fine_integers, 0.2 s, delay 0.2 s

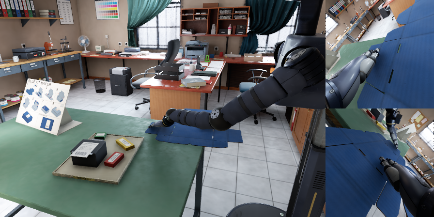R 377 -168 797, 13 5 -99, 90 41 14, 29, tips 56 104 74, 27 143 97, 5 153 102, -18 145 98, -39 121 88. L 661 -14 798, 8 -6 -100, -77 62 -10, 31, tips 55 -104 74, 27 -143 97, 5 -156 99, -17 -145 97, -40 -123 85. Base. Camera 258 1043 1425, 33 -87 -37, -94 -35 -1
37742,-16846,79711,16598,25676,1681,2925,5583,10376,7440,2683,14336,9702,464,15267,10234,-1777,14465,9781,-3906,12068,8817,66089,-1351,79790,-13339,27886,-1319,3081,5535,-10385,7407,2672,-14348,9653,480,-15584,9879,-1734,-14501,9730,-4028,-12313,8487,0,0,0

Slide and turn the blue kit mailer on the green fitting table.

37157,-17558,79309,16768,25817,1328,1428,5565,10382,7443,2683,14324,9716,280,14167,11358,-1779,14461,9786,-3920,12220,8550,63110,3186,79138,-14495,27321,-1157,2872,5537,-10388,7399,2664,-14338,9684,419,-15141,10414,-1744,-14431,9701,-4036,-12312,8486,8,0,0
